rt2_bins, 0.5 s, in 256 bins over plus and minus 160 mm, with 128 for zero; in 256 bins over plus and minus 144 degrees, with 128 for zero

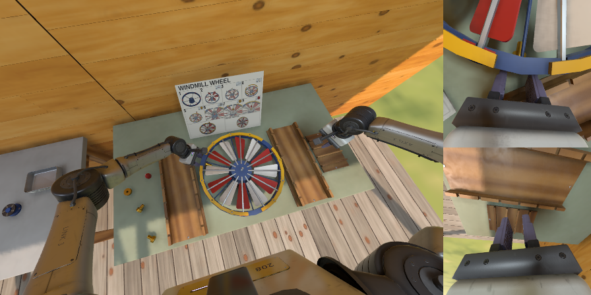R 356 -508 193, 0 1 -100, 95 32 0, 22. L 463 43 37, -26 -42 -87, -85 52 0, 36. Base. Head -15 69. Camera 214 -14 800, 35 -9 -93, -26 -97 0

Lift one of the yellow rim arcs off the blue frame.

0 128 128 128 128 128 128 195 125 123 118 128 128 128 158 128 128 128 128 128
